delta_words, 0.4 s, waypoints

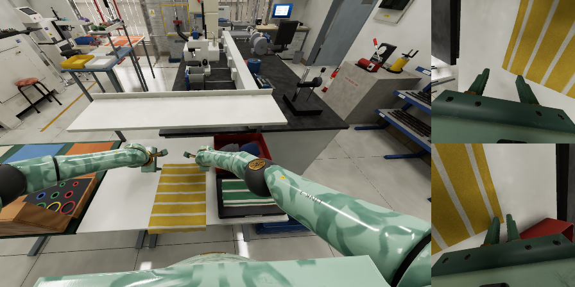R -67 660 456, -13 87 47, -1 -47 88, 15. L -287 606 418, 6 88 47, 6 46 -88, 58. Base. Head -3 48. Camera 686, 0 74 67, 100 0 0

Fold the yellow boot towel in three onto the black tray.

R right 2 up 22 near 12 tipnear 1 open 10 L up 5 near 16 tipnear 2 B500500500 E499500
